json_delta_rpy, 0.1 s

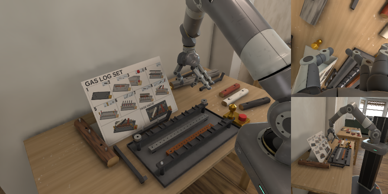R 186 -594 117, 0 0 -100, -84 54 1, 37, tips 0 -31 176, 30 123 159, 0 29 178, -30 125 157. Base. Camera 425 351 644, -1 -84 -54, -100 5 -6

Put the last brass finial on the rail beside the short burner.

{"arm": {"position": {"x": 20.4, "y": -10.8, "z": -2.1}, "rotation": {"roll": 0.0, "pitch": 0.0, "yaw": -5.6}}}
